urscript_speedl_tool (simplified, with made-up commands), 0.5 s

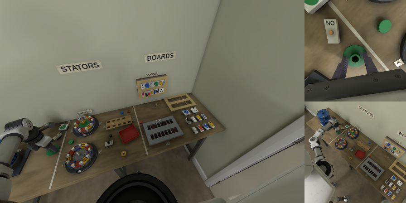R -593 632 270, 0 100 -1, 98 0 -18, 42. Base. Camera 650, 0 68 73, 100 0 0

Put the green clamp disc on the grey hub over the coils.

speedl(in_tool([0.000, 0.000, 0.001, 0.00, 0.00, 0.00]), a=5)
rq_move(255)
set_base([0.000, 0.000, 0.000])
